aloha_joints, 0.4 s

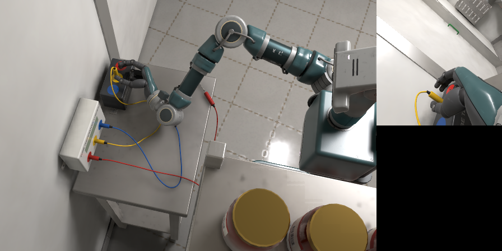R joints 101 12 -128 85 -161 102 32, 723 -93 129, 100 0 3, 0 -100 7, 30, tips 15 24 125, 24 69 125, 6 69 125, -10 41 66, -21 39 59. Torso joints 601. Base. Camera 392 529 1211, 6 -41 -91, -98 -22 3
[1.769, 0.216, -2.236, 1.491, -2.806, 1.773, 0.550, 0.31, 0.015, 0.024, 0.125, 0.024, 0.069, 0.125, 0.006, 0.069, 0.125, -0.010, 0.041, 0.066, -0.021, 0.039, 0.059, 0.601, 0.000, 0.000, 0.000]

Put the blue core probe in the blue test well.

[1.835, 0.232, -2.281, 1.630, -2.762, 1.819, 0.578, 0.32, 0.015, 0.024, 0.125, 0.024, 0.069, 0.125, 0.006, 0.070, 0.125, -0.010, 0.041, 0.066, -0.021, 0.039, 0.059, 0.601, 0.000, 0.000, 0.000]
